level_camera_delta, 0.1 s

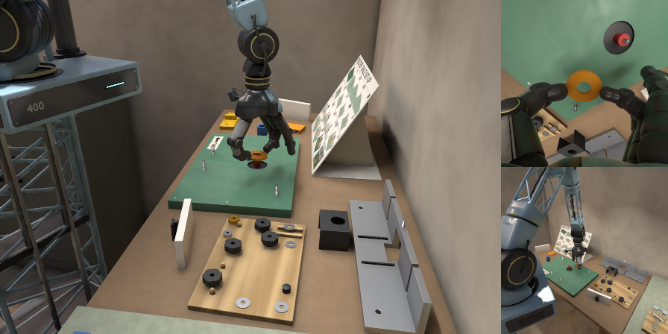R 15 420 939, 0 100 0, 76 0 65, 46, tips 0 -37 159, 30 94 177, 0 32 161, -30 95 177. Base. Camera 518, 0 44 90, 100 1 0

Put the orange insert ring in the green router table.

R503503555501487500485t500504498i500500500m500493498r500500500 B500500500
